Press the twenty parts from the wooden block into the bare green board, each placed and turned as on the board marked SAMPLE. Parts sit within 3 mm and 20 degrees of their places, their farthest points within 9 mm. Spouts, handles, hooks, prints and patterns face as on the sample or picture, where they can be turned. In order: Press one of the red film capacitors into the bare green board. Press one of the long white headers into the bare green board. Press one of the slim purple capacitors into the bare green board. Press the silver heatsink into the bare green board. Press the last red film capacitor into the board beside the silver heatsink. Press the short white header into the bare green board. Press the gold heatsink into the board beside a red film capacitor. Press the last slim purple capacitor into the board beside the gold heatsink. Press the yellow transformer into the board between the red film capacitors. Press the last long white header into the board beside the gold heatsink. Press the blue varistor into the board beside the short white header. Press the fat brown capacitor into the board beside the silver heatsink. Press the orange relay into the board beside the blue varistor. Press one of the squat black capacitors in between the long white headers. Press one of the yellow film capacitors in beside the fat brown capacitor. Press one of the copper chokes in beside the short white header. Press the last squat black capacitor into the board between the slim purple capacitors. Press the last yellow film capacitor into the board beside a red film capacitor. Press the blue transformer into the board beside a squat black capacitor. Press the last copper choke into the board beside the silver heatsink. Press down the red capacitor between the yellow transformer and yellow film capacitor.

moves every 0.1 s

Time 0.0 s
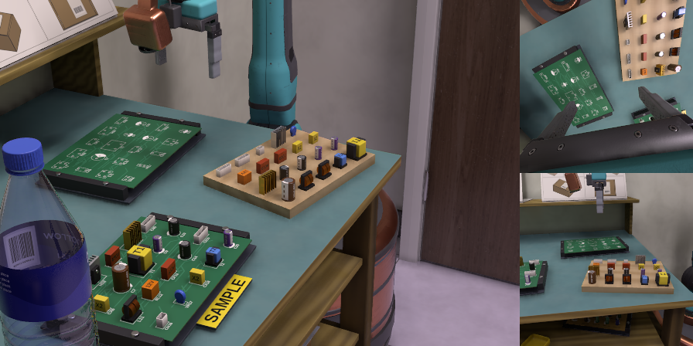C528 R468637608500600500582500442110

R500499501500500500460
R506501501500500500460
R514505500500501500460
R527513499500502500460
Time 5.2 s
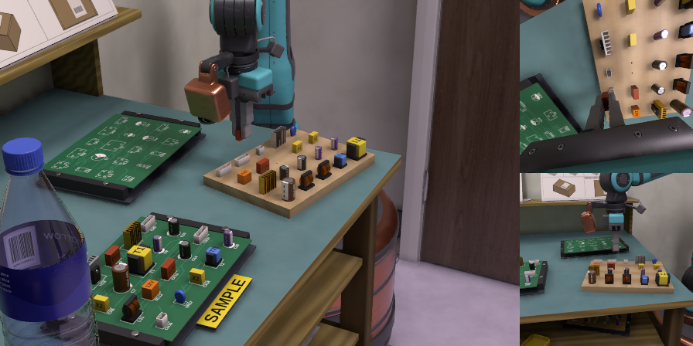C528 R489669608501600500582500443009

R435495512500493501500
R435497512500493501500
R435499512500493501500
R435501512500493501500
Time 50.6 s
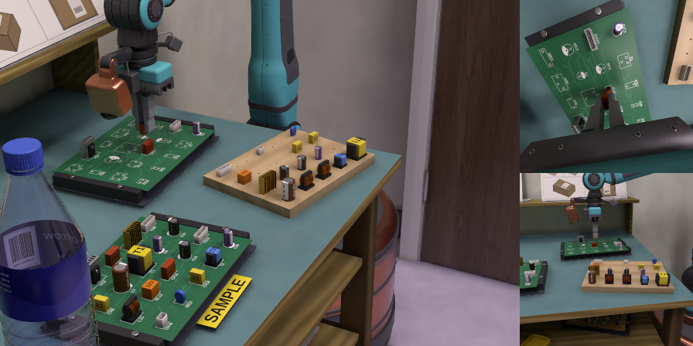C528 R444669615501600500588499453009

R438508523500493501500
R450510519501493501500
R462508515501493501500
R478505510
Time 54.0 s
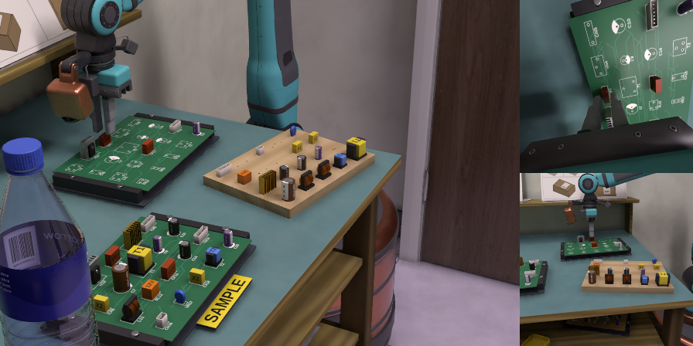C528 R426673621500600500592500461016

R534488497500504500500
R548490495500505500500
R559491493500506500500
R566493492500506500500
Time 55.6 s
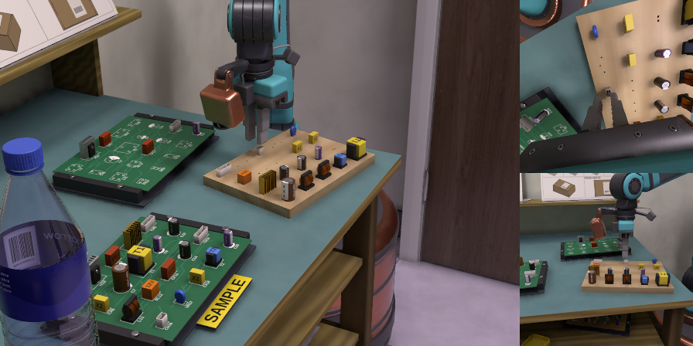C528 R498675613500600501579501438016

hold
R501499501
hold
hold
R500508501499501500500
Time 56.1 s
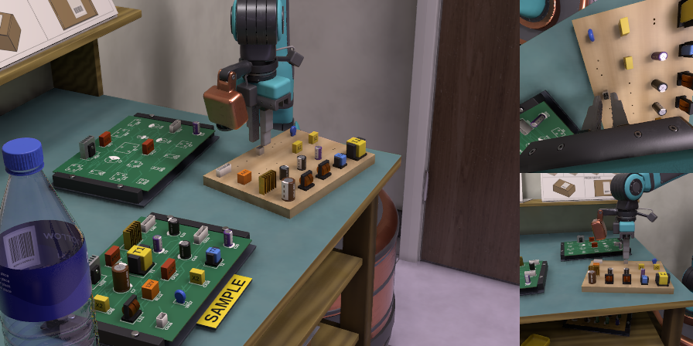C528 R499675613500600500578500438016

R500515501
R500517502
R500511501500501500500
hold
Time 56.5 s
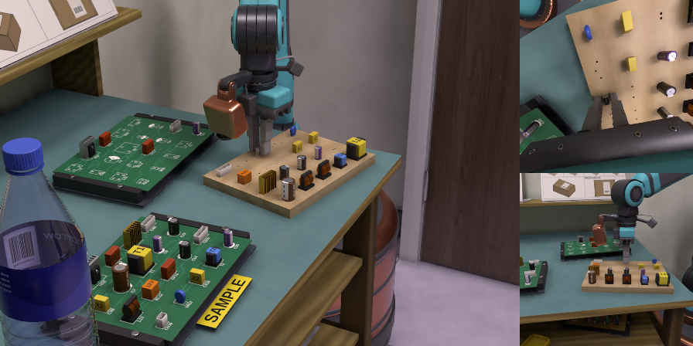C528 R499680613500600500577500437016

hold
hold
R500499501500500500483
hold
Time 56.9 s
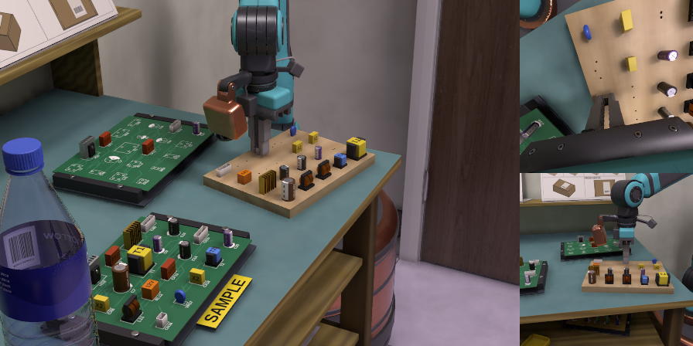C528 R499680613500600500577500436008

hold
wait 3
R500494501
R500489501
R500483501
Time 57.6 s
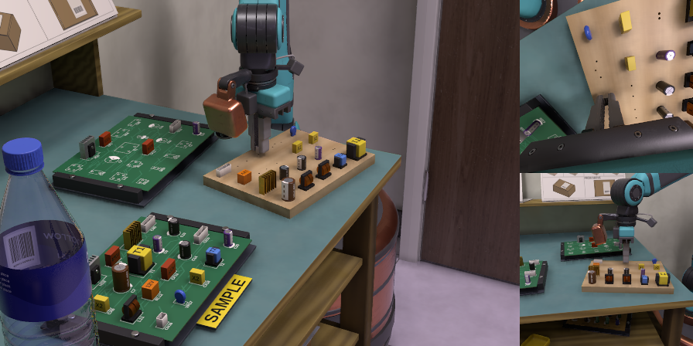C528 R499679613500600500577500436008

R499480501
R493479497500498500500
R485480493500496500500
R472483486500494500500
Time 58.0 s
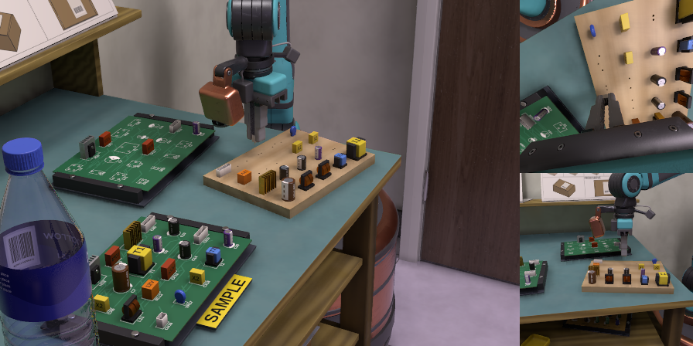C528 R497672612500600500579500439008

R461486479500494500500
R451490474500493500500
R445492470500493501500
R442495469500493501500
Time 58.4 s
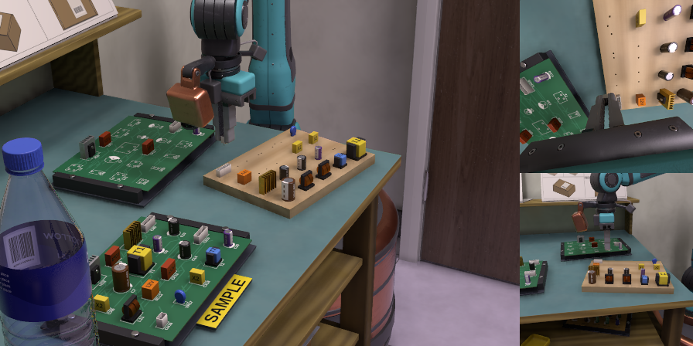C528 R481669603501600500583500445008

R441497469499493501500
R441500469499493500500
R441502469499493500500
R444504470500492501500
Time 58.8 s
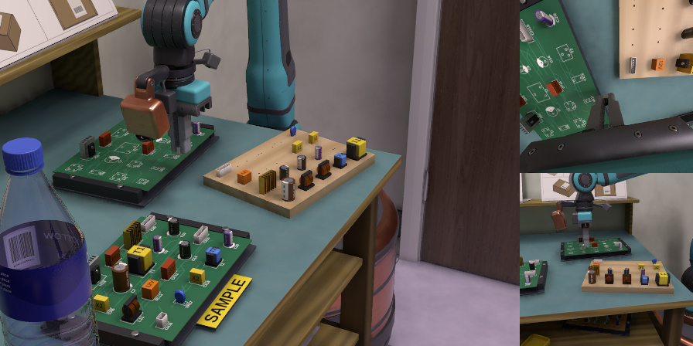C528 R465669593501600500587499451008

R448506472500492501500
R458508478500492501500
R468508484500493500500
R482506492
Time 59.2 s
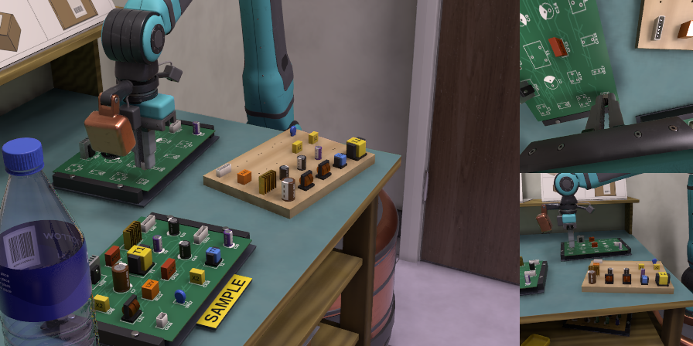C528 R449672584500600501591500460008

hold
R498500500
R500499501499500501500
hold
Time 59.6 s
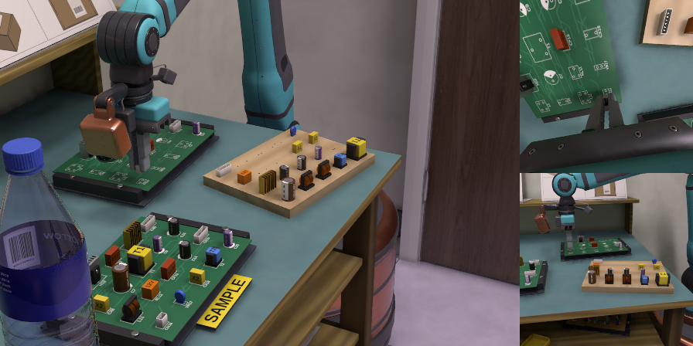C528 R448673583500600500592500460008

hold
hold
R500502501
R500505501
R501507501
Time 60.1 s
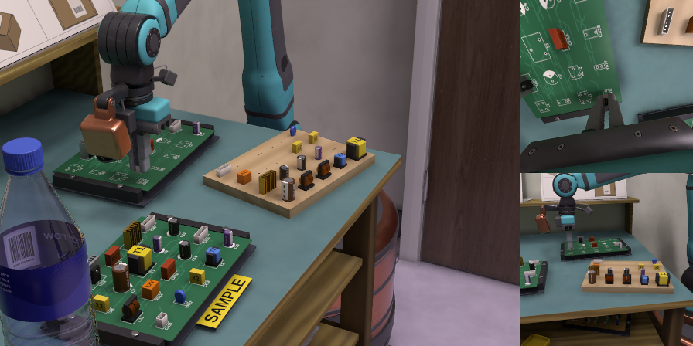C528 R448674583500600500592500460008

R501508501
R501508501
R500509501
R500509501
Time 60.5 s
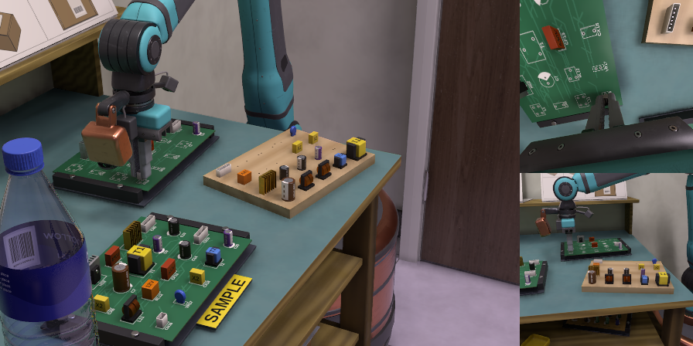C528 R448676583500600500592500460008

R500508501
R500506501
hold
hold
R500501501
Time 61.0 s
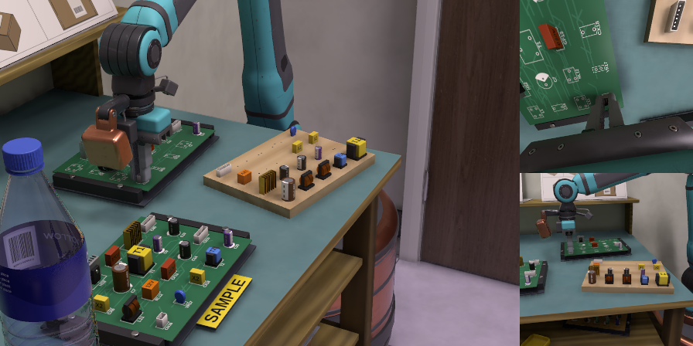C528 R448678583500600500592500460008

R500499501500500500510
R500499501500500500507
hold
hold
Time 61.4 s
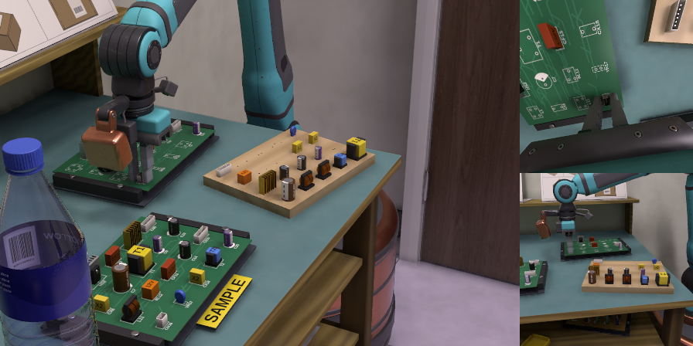C528 R448678583500600500592500460015

R501496501
R501488501
R502480501
R509480500500502500500
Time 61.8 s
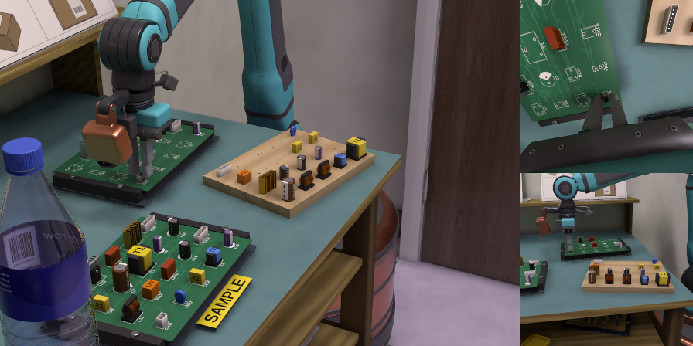C528 R448675583500600500592500460015

R520487499500504500500
R536494496500506500500
R551496495500507500507
R563495493500508500500
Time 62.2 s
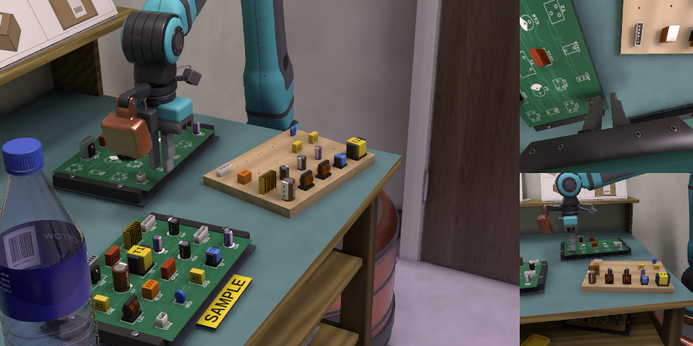C528 R460672582499600500589501455022

R570495493500509499500
R573495493500509499500
R573495493500509499500
R570496493500509500500
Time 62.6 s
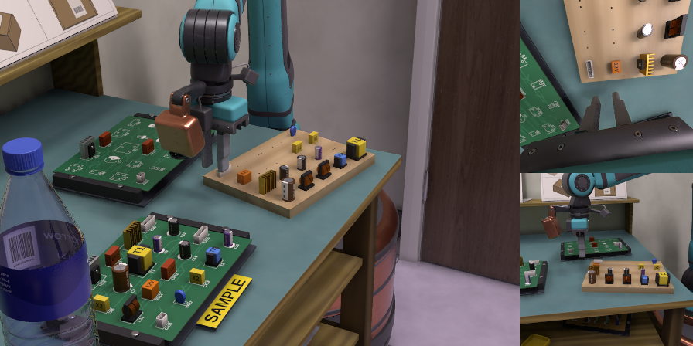C528 R483671580499600500584501446022

R565496493500509500500
R554497494499509499500
R541498496499508499500
R524499498
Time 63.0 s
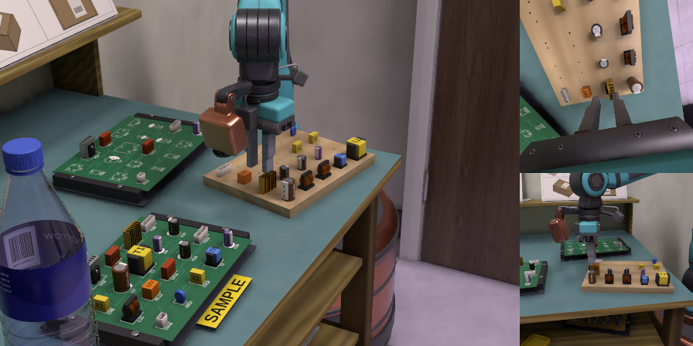C528 R501671578499600500578500438022

R511499500500503499500
hold
hold
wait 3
R499498502
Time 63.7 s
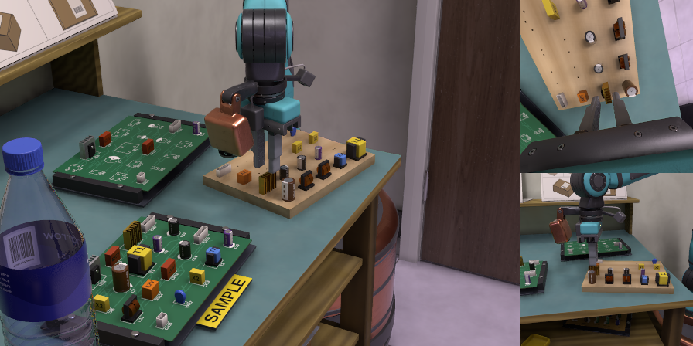C528 R502671578500600500577500437022

hold
hold
R499509502
R499519501
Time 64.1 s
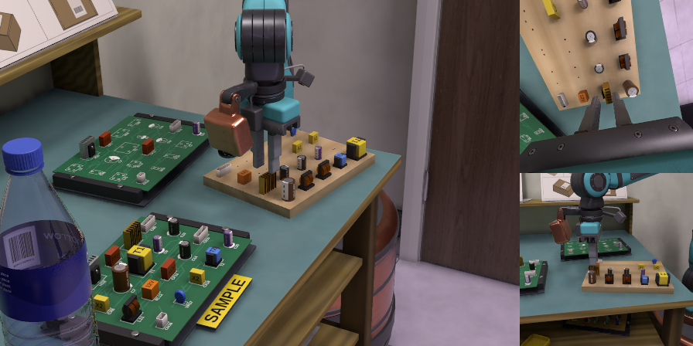C528 R502672578500600500577500437022

R499526501
R500524501
R500516502
R500508502
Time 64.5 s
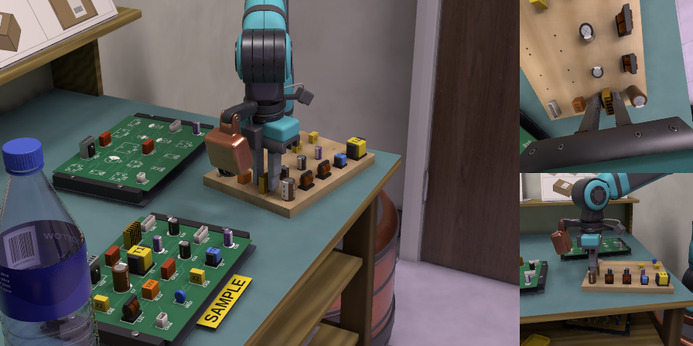C528 R502680578500600500577500437022

hold
hold
hold
R500499501500500500478
hold
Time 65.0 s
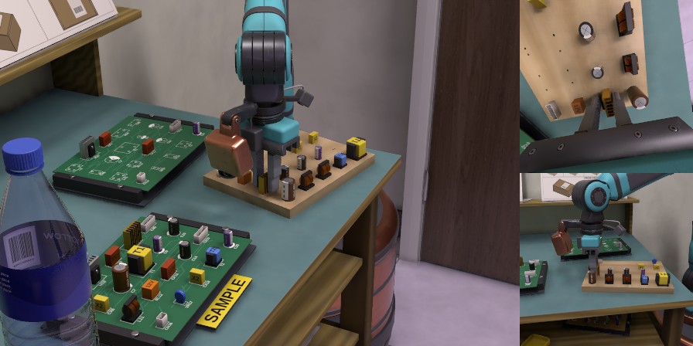C528 R502680578500600500577500437017

hold
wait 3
R500494501
R500489501
R500482501
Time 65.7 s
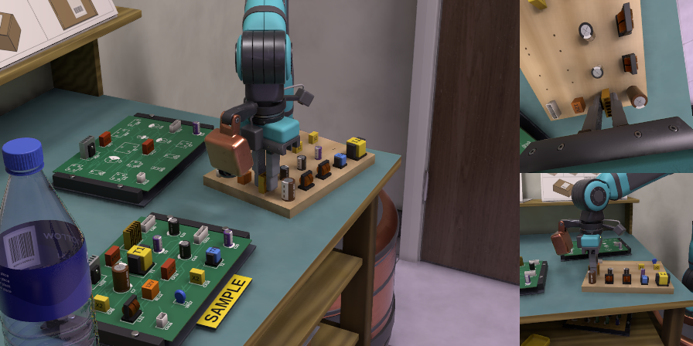C528 R502679578500600500577500437015

R499478502
R493477507500499500500
R485477513500498500500
R472480524500496500500
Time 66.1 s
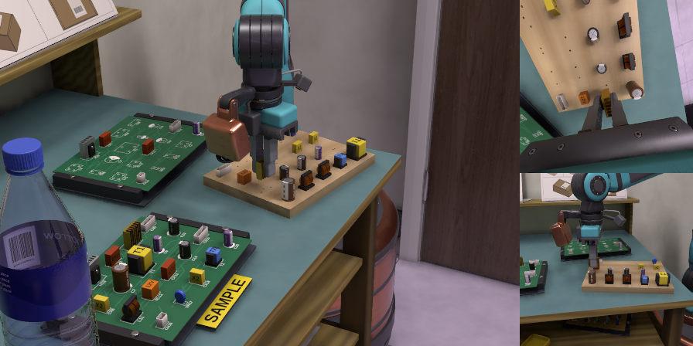C528 R501673579500600500578500437015

R461483533500495500500
R452486541500494500500
R447488545500494501500
R444489547500494501500
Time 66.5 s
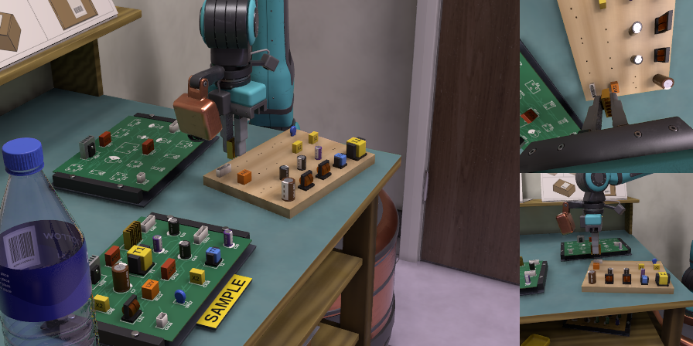C528 R486668590501600500582499442015

R443491548500495501500
R442493549500495501500
R442494549500494501500
R442496549500494501500
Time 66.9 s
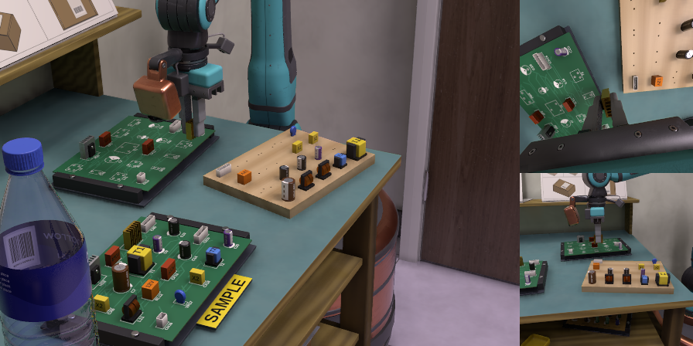C528 R467666605500600500585500447015

R442498549500494500500
R442502548500494500500
R443506548501494501500
R445511545501494501500
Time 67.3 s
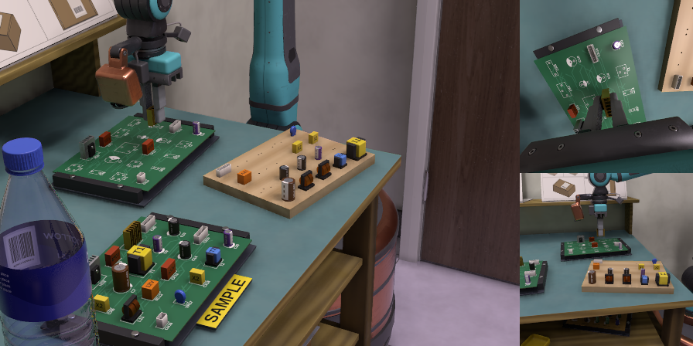C528 R448666620501600499588499453015

R450515542501494501500
R460516534500494501500
R470514525500495501500
R483509515500496501500
